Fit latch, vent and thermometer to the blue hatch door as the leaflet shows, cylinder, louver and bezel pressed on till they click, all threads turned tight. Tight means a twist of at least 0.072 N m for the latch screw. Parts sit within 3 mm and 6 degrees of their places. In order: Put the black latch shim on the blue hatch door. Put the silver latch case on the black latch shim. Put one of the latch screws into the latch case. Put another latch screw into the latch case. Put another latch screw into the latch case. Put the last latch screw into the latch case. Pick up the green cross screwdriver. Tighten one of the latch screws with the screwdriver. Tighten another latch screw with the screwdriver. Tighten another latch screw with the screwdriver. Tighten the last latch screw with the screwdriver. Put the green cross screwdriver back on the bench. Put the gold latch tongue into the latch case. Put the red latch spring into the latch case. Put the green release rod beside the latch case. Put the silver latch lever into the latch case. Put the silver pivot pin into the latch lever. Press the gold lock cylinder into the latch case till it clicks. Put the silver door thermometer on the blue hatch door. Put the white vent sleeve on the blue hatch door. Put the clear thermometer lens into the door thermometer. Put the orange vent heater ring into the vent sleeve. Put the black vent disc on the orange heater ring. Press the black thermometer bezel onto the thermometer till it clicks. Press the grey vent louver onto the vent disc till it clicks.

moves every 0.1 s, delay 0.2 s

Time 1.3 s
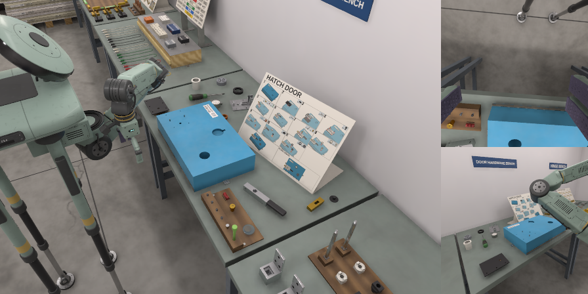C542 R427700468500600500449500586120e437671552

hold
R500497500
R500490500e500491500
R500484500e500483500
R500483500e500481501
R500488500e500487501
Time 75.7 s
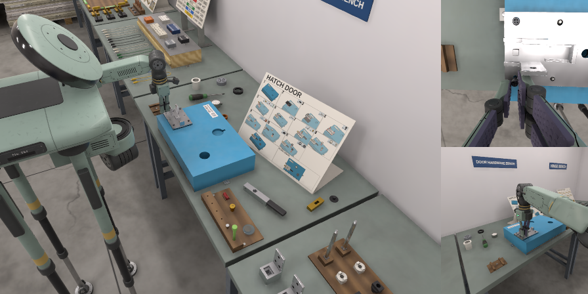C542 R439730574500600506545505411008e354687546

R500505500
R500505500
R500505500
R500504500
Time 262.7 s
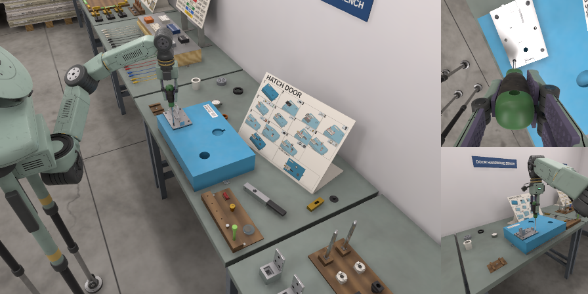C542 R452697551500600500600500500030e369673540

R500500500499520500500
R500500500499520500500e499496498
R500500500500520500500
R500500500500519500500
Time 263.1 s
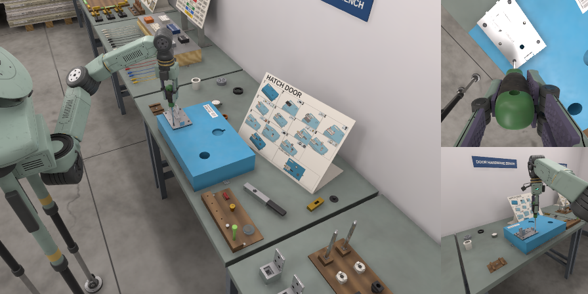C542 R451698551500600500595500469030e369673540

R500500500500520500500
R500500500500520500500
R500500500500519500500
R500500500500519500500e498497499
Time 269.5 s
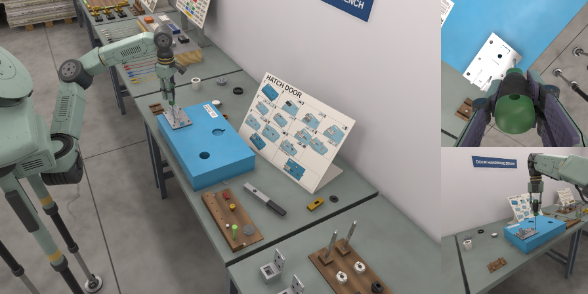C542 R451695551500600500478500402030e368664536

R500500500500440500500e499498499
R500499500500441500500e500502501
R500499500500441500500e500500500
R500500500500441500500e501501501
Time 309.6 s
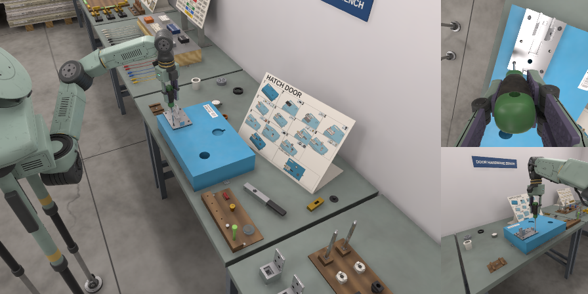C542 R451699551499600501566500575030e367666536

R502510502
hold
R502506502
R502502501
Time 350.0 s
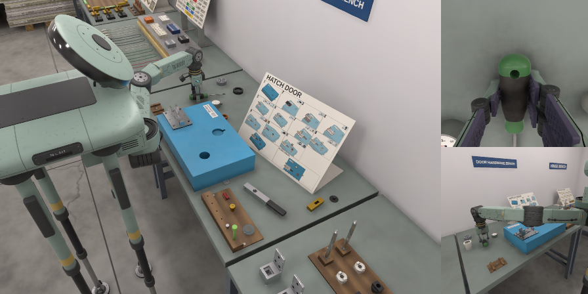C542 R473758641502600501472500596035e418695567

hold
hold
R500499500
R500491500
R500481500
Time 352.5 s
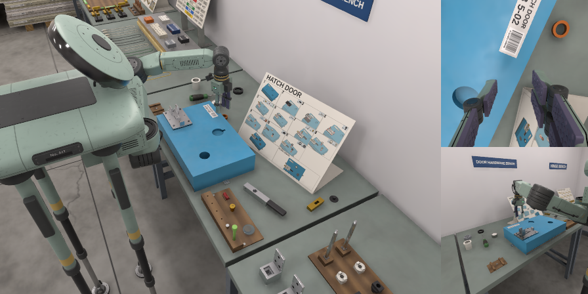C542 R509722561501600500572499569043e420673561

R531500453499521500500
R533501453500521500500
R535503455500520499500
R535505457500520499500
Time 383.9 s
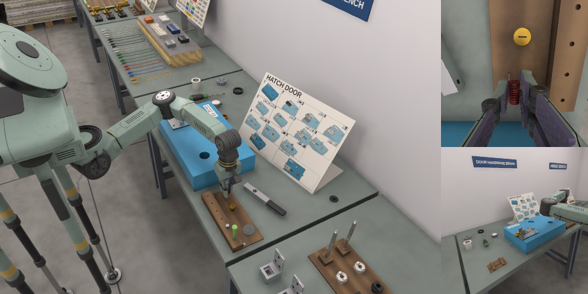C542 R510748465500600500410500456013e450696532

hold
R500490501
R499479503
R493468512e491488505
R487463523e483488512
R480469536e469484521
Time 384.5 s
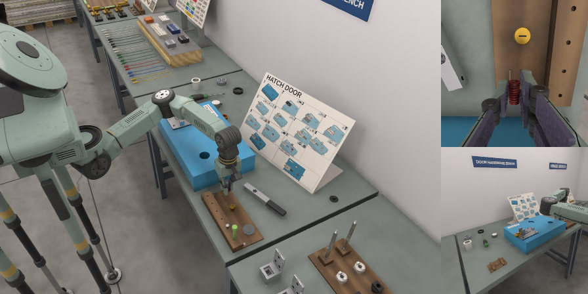C542 R509742466500600500410500456013e448692533

R474481546e457480526
R472489549e454487526
R472491550
R471492552
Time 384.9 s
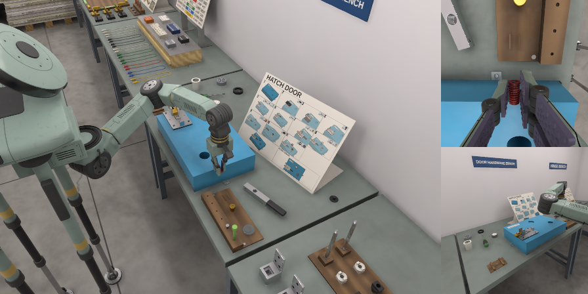C542 R501730480501600500410501456013e436687541

R471492552e450495518
R471493550e450488512
R472492550e452494510
R472492551
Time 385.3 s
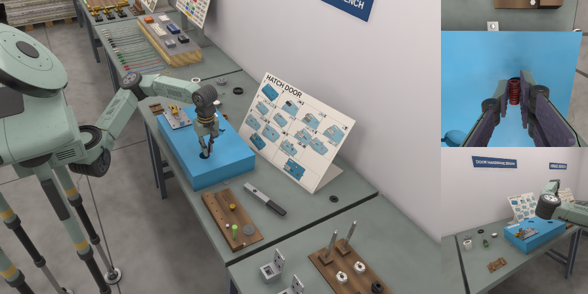C542 R487726505501600499410500456013e408684552

R471492552e455496504
R472492551e456489499
R472492550
R472492551
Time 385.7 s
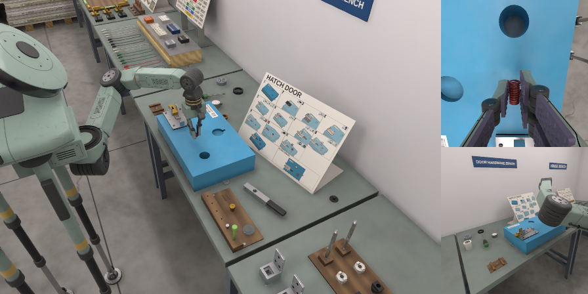C542 R475722528500600499410500456013e388682555

R472492551e467496496
R471493551e468488492
R472496549501501500500
R479508538
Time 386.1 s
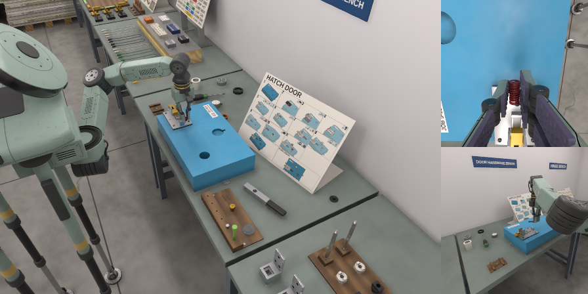C542 R463719551500600499410500456013e373681553

R487520525
R494521512
R498515503
R500507500
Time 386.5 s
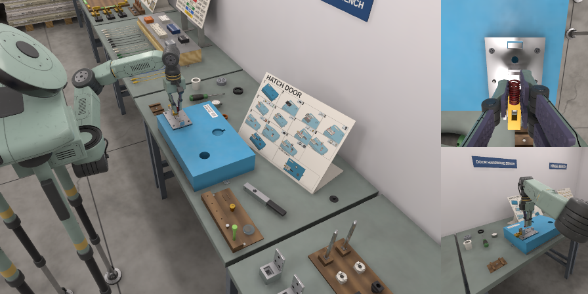C542 R454724565500600499410500457013e367685553

hold
hold
hold
R500501499500499500500
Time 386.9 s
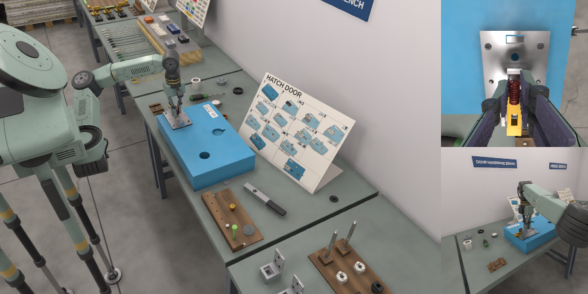C542 R454726566500600500410500457013e367686554

R500503499
R500504499500499501500
R500505499
R501505499
R500505500
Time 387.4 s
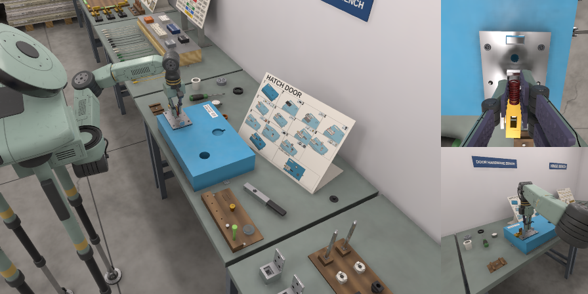C542 R454728565500600500410500455013e367687554

R500504500
R500504500
R500505500
R500505500
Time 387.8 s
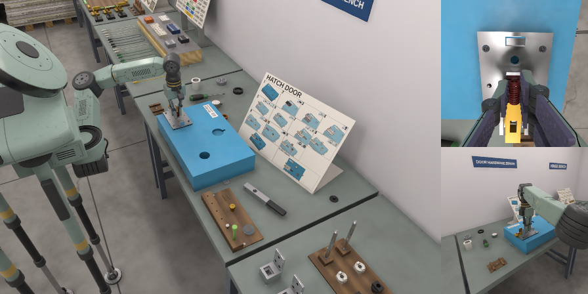C542 R454730565499600500411499455013e367688554

R500500500
hold
hold
hold
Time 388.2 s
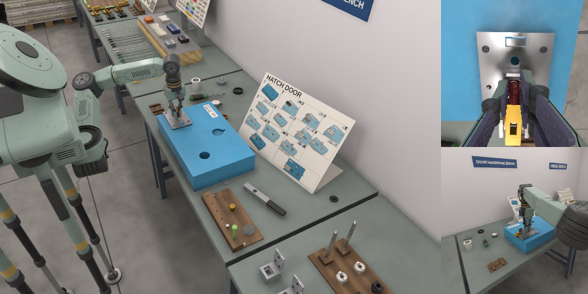C542 R455730565500600500411500455013e367688554

hold
hold
R500500500500500500510
R500500500500500500508
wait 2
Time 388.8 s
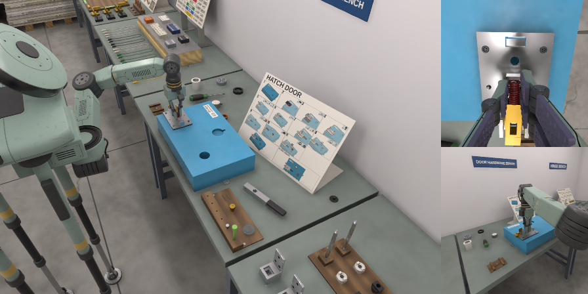C542 R454730565500600500411499455018e367688554

R500499500
R500491500
R501483497501501500514
R508485481501504500500
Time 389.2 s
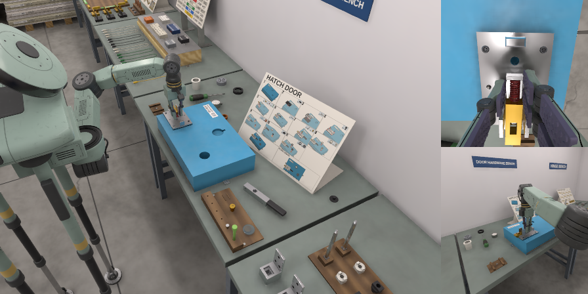C542 R454730565499600500411499455021e367688554

R516493464500507500500
R521497453500509500500
R522498447500511500500
R523498445499512500500
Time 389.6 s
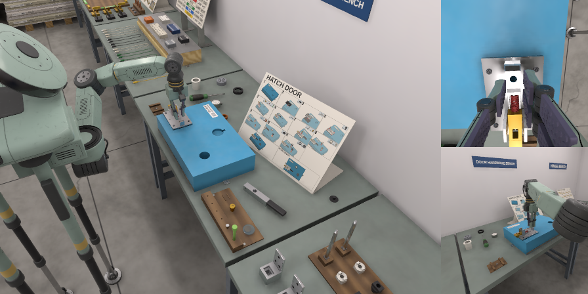C542 R460724552500600501407500464022e372684554

R523498447499511500500
R523499447499511500500
R523499446499511500500
R523498446499511499500
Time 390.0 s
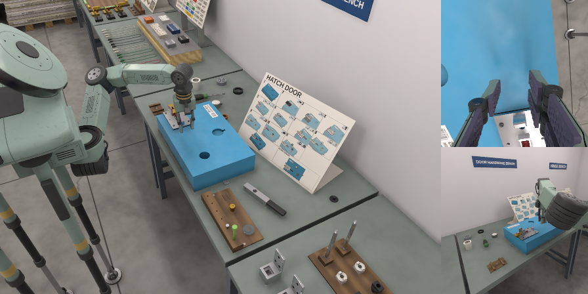C542 R470724527499600501402500481035e386680554

R523498446499511499500
R523498446500511500500
R523498446500511500500
R524498445499511500500
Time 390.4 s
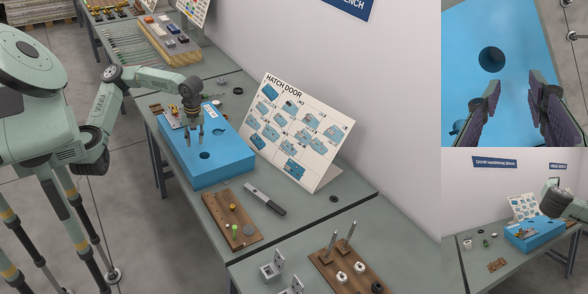C542 R480723504500600501400500497035e405677551

R523499446499511500500
R523499447499511499500e549503479
R523498447499511499500e550507476
R523498446500511499500e548504471
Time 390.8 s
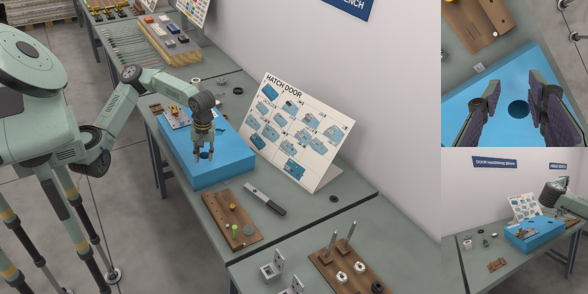C542 R489722482499600501401499512035e421674544

R523498446500510499500
R523498446499510500500
R524499446499511500500
R523499447500511499500
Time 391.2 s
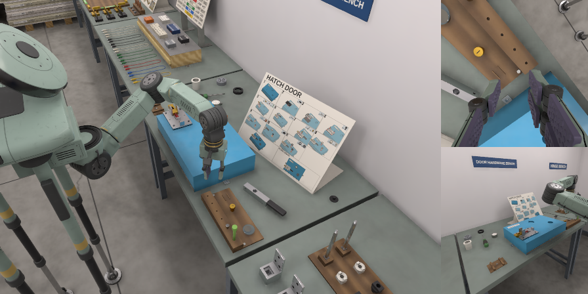C542 R500721455499600500405499530035e447675526

R523498445500512499500
R523498446499511499500
R523499448499511499500
R519503459500509499500
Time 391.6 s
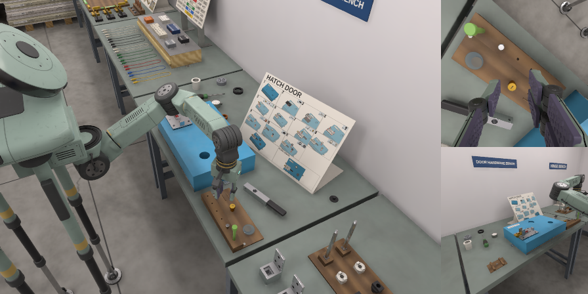C542 R510721431499600501411499546035e462676505

R514507469500507499500
R509510483
R504512495
R501508500499500499500
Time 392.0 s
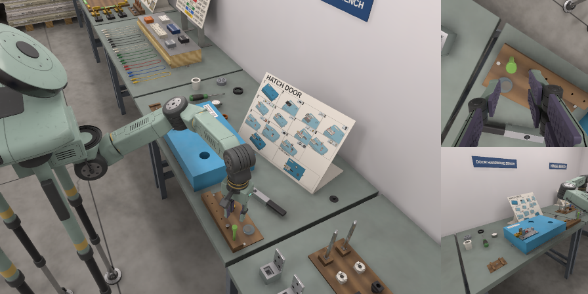C542 R516723416499600501417499555035e468678491

hold
hold
hold
hold
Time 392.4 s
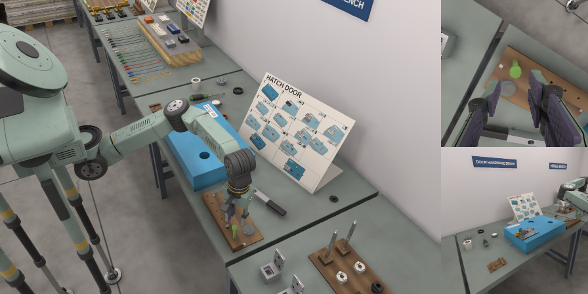C542 R516725416500600500417500555035e468679492

R499507500
R498514499
R499517499
R499516500
R499512500
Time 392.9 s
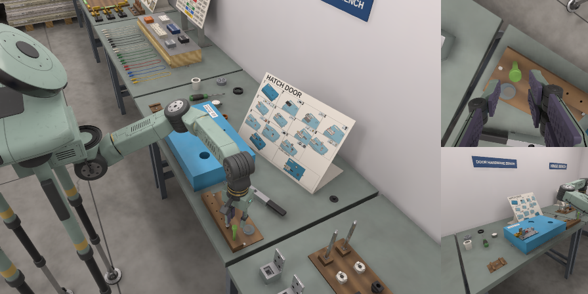C542 R515729416500600500417500555035e468680492

R500508500
R500504500
R500502500
hold
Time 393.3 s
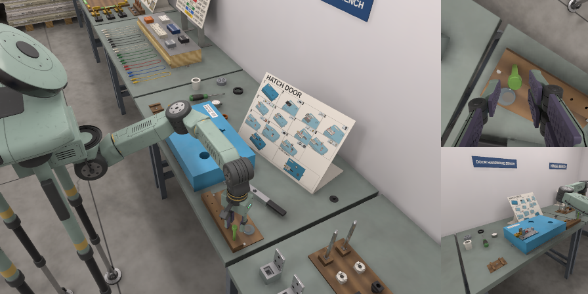C542 R515734416500600500417500555035e469683493

R500500500500500500476
hold
hold
hold
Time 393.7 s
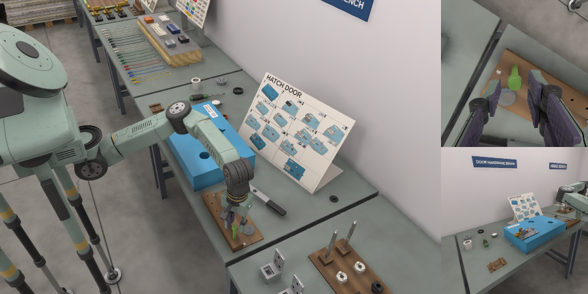C542 R515734416500600500417500555028e469683493

hold
hold
hold
R500500500500500500494
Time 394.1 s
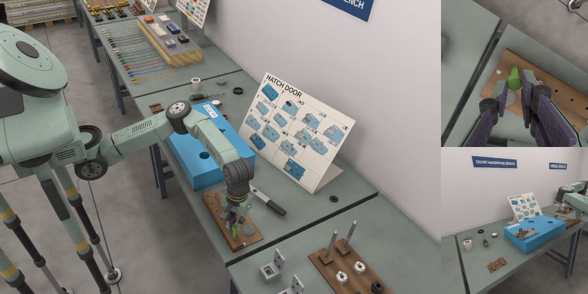C542 R515734416500600500417500555017e469683493

R500499500
R500494500
R500488500
R500483500
R500481500
R500485500
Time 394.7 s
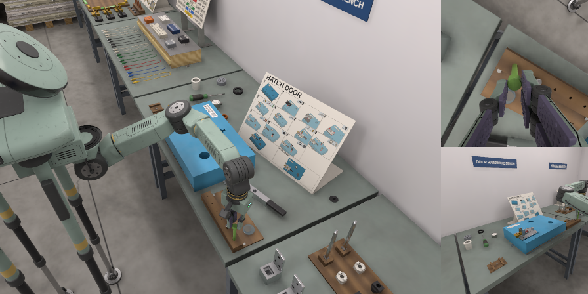C542 R515730416500600500417500555017e469681493

R500490500
hold
hold
R500500500
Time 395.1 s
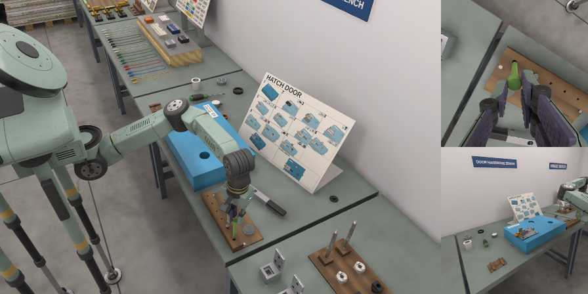C542 R515725416500600500417500555017e468679492

hold
R500498500
R499491503
R497485508500499500500
R490484524500494500500
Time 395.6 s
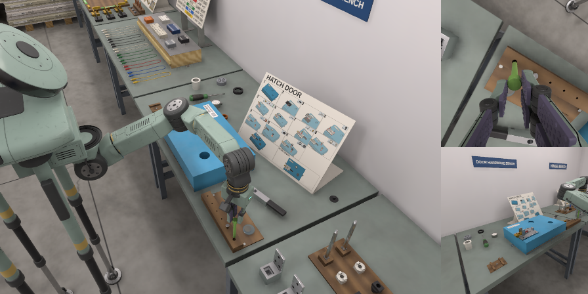C542 R515724416500600500417500555017e468678492

R483488540500490500500
R480490550500489500500
R478491553500488501500
R478492553500488501500
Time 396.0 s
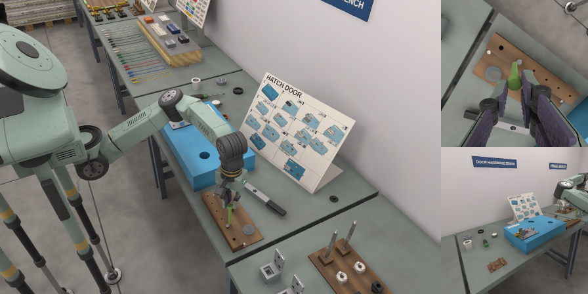C542 R509717432501600500411501545017e460674506

R478493554501488501500
R478493553501488501500
R477492553500488501500
R478492552500488501500
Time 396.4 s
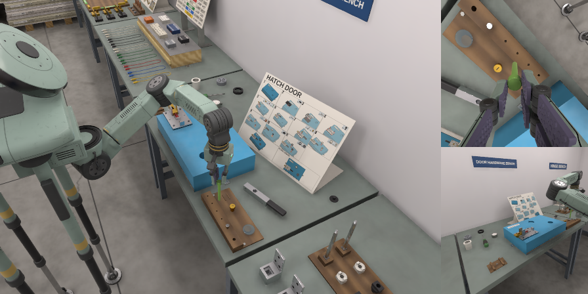C542 R501714452501600500405501530017e450672521

R478492553501487501500
R478492553501488501500
R478492553500488501500e456500524
R478493552500488501500
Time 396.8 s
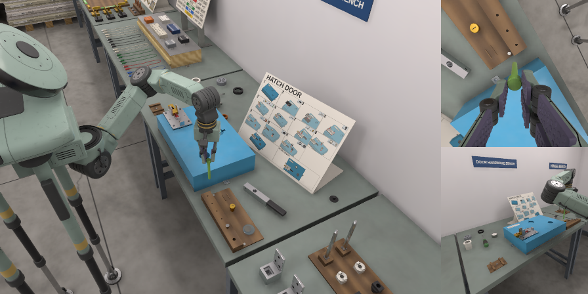C542 R490710478501600501400501510017e428672540

R478493553501488501500
R478492553501488501500
R478492553500488501500
R478492554500488500500
